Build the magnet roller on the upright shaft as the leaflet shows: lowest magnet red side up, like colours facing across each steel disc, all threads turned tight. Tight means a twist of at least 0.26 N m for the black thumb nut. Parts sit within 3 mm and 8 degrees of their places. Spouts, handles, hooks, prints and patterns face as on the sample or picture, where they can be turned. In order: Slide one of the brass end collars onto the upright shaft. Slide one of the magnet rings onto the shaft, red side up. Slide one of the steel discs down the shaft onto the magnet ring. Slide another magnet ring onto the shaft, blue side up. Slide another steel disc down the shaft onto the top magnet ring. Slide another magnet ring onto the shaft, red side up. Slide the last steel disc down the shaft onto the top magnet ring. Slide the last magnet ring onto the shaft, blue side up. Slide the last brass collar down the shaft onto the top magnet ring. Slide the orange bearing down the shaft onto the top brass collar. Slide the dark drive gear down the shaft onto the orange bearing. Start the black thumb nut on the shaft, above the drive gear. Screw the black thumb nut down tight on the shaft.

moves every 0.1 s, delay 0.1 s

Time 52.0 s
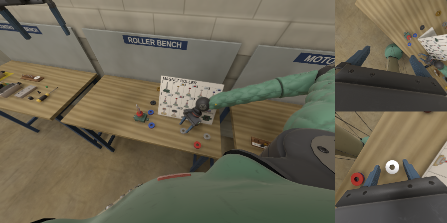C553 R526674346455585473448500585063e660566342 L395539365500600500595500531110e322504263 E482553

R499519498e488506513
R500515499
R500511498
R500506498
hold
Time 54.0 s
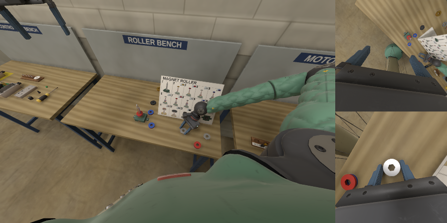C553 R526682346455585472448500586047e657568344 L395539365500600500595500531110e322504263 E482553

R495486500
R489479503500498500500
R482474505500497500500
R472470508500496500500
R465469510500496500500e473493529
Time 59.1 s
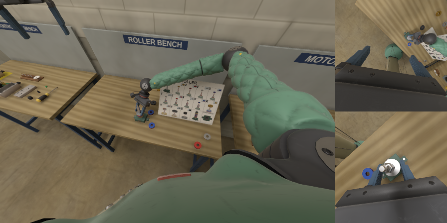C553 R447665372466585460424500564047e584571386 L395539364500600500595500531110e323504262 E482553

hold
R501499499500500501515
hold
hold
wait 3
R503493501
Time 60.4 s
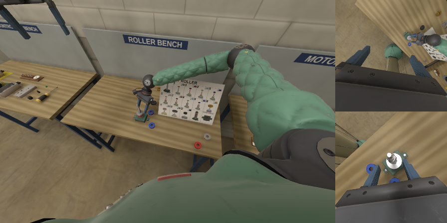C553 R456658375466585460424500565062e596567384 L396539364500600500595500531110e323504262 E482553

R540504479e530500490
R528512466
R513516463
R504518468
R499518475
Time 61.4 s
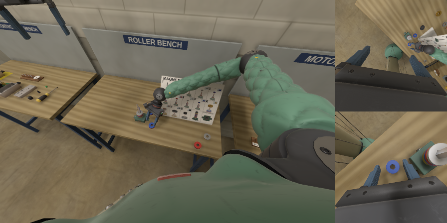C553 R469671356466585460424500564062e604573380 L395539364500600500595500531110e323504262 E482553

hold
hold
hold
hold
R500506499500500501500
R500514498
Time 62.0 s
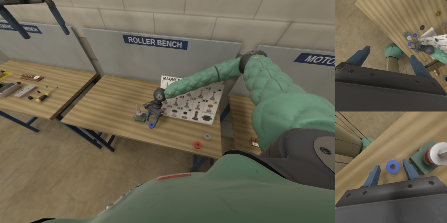C553 R469671356466585460424500564062e604573380 L395539364500600500595500531110e323504262 E482553

R500519498e491512501
R500520499
R501516499500500500500
R501511499
R501505499
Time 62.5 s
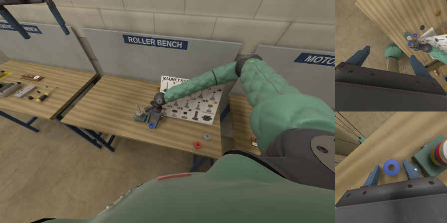C553 R469681356466585459424500564062e601578380 L395539364500600500595500531110e323504262 E482553

R501502499
hold
R501499499500500500460
R501498500500500500460
R501498500500500500460
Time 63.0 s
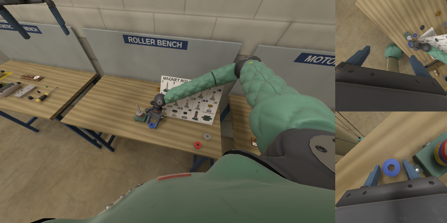C553 R469682356466585459424500564049e601579380 L395539364500600500595500531110e323504262 E482553

R501498499500500500490
R501499499500500500490
R501499499500500500490
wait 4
R501492501500499500500
R502485503500498501500
R503477508501496501500
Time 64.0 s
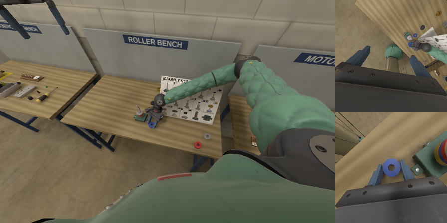C553 R469680356466585459423500564047e602578380 L395539364500600500595500531110e323504262 E482553

R504472513500494500500
R503465519500493500500e497484504
R501460524500492500500e496481505
R497456526500491500500e492481506
R493455524500491500500
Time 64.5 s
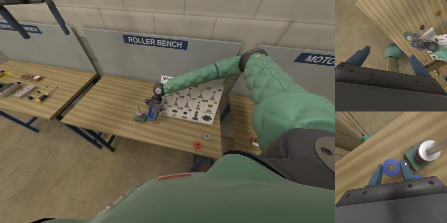C553 R470663366471585455416499554047e602568381 L395539364500600500595500531110e322504262 E482553

R488453521500490500500
R483454517500490500500
R478458510500491500500e469484511
R474463504500492500500
R473470499501493500500
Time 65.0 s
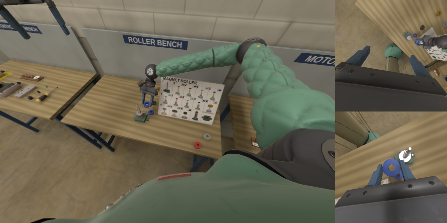C553 R461641375479585451408500539047e592558385 L395539364500600500595500531110e323504262 E482553

R474479495501494500500
R478490492500495500500
R483500492500496500500
R491505495
R497506497500499500500
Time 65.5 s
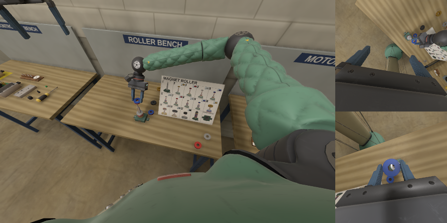C553 R449635372484585450405500530047e580557388 L396539364500600500595500531110e323504262 E482553

R501504499500499500500
hold
hold
hold
R501504498
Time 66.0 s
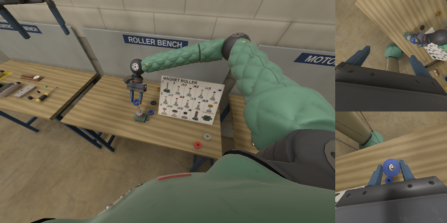C553 R448637372485585449404500529047e579558388 L396539364500600500595500531110e323504262 E482553

R500511498
R501517498e492513500
R501519499e493513500
R501518499e493513500
R501515499e492514500
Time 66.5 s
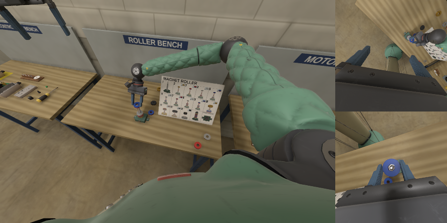C553 R448645372485585449404500529047e578563388 L396540364500600500595500531110e323504262 E482553

R501513499e492511500
R501515499e492512500
R501521499500500501500e493517499
R501522499e492517499
R501522499
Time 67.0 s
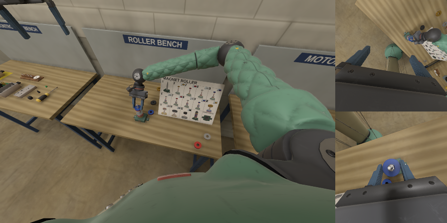C553 R448654372485585449404500529047e576568388 L395539364500600500595500531110e323504262 E482553

R501519499
R501513499
R501508499
R501504499
hold
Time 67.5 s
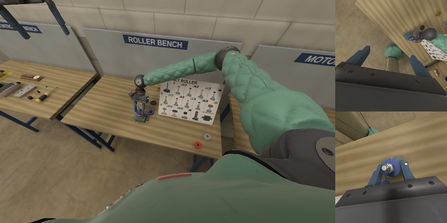C553 R448663372485585449404500529047e575572387 L395539364500600500595500531110e323504262 E482553

hold
R501500499500500500515
hold
hold
hold
R501498499
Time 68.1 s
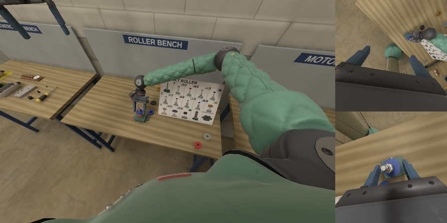C553 R448663372485585449404500529062e575572387 L395539364500600500595500531110e323504262 E482553

hold
hold
hold
R503494504
R507488508
R514483511
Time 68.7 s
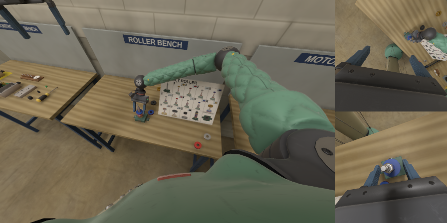C553 R449661373485585449404500529062e576571387 L396539364500600500595500531110e323504262 E482553

R523480511
R535480507e528490496
R545482501e536487494
R552487494
R553491489
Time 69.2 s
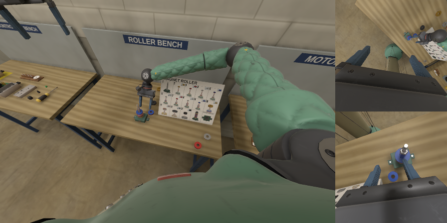C553 R465652376484585449404500529062e595564384 L396539364500600500595500531110e323504262 E482553

R553495485
R552498483e544498483
R552500482e541497482
R551501481e541498480
R551502479e540500478
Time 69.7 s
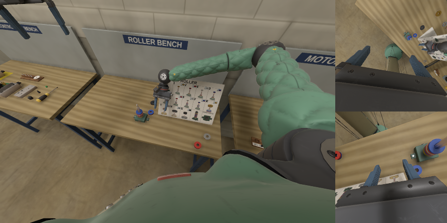C553 R492651369484585449404500529062e621561374 L395539364500600500595500531110e322504262 E482553

R550503478e541499476
R550504478
R549504478
R549505477
R548506477
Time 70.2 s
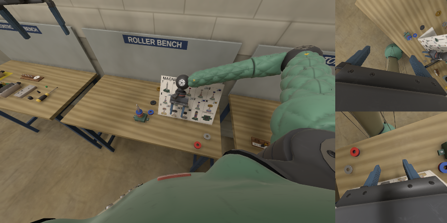C553 R518654358484585449404499529062e644561358 L395539364500600500595500531110e322504262 E482553

R549507477e534497468
R549508477
R547509477
R547510476
R544511477
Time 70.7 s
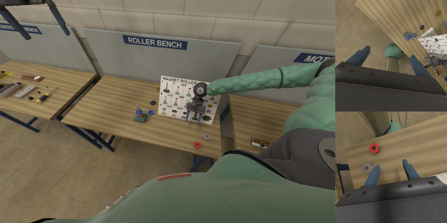C553 R544659346484585449404499529062e664560337 L395539364500600500595500531110e322504263 E482553

R541512478
R536513481
R530513484
R524513487
R516513491
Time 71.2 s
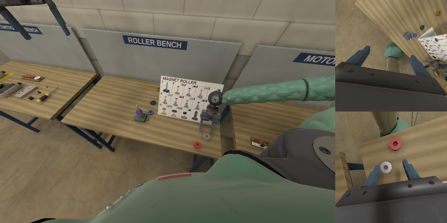C553 R563666337484585449404500529062e674559321 L395539365500600500595500531110e321504263 E482553

R510512494
R504509496
R501504498501500500500
R500500499
hold
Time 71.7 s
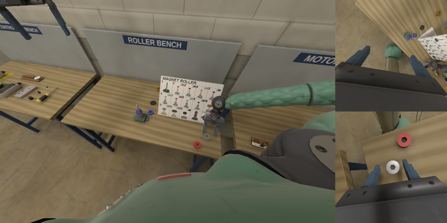C553 R567672335484585449404499529062e675560319 L395539365500600500595500531110e321504263 E482553

hold
hold
hold
R498498499
R497498499
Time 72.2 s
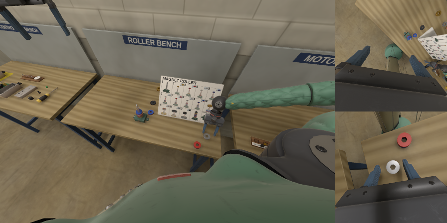C553 R567671335484585450404499529062e675560319 L395539365500600500595500531110e321504263 E482553

hold
hold
hold
R500506498
R500514498500500499500
R500519498
